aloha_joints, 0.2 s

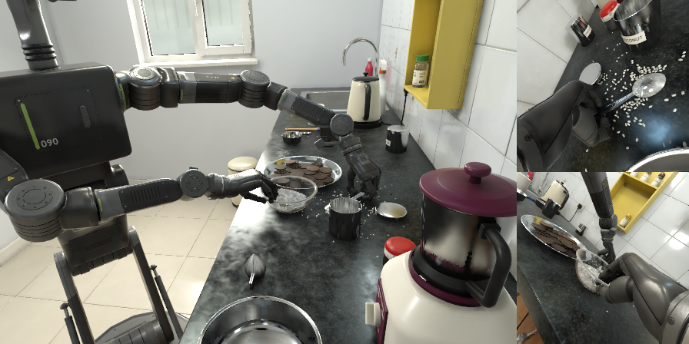R joints 60 -19 -94 66 -150 15 -147, 323 404 960, 11 57 -82, 14 80 58, 0, tips 15 41 124, 21 54 126, 5 57 125, -12 63 121, -27 53 109. L joints 59 78 -81 52 129 -41 -51, 432 672 905, 1 0 -100, -100 8 -1, 12, tips 17 -28 106, 18 -66 107, 6 -43 74, -10 -40 66, -21 -39 60. Torso joints 369. Camera 980 -40 1410, -76 50 -42, 57 82 -6
[1.028, 1.362, -1.414, 0.905, 2.254, -0.707, -0.897, 0.12, 0.017, -0.028, 0.106, 0.018, -0.066, 0.107, 0.006, -0.043, 0.074, -0.010, -0.040, 0.066, -0.021, -0.039, 0.060, 1.046, -0.336, -1.632, 1.156, -2.623, 0.258, -2.569, 0.00, 0.015, 0.041, 0.124, 0.021, 0.054, 0.126, 0.005, 0.057, 0.125, -0.012, 0.063, 0.121, -0.027, 0.053, 0.109, 0.369]

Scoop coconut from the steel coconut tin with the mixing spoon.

[1.026, 1.360, -1.415, 0.902, 2.254, -0.707, -0.899, 0.13, 0.018, -0.027, 0.106, 0.018, -0.066, 0.108, 0.006, -0.043, 0.074, -0.010, -0.040, 0.067, -0.021, -0.039, 0.060, 1.044, -0.335, -1.630, 1.156, -2.626, 0.258, -2.568, 0.00, 0.021, 0.065, 0.113, 0.019, 0.033, 0.116, 0.004, 0.050, 0.122, -0.012, 0.060, 0.120, -0.027, 0.053, 0.109, 0.369]
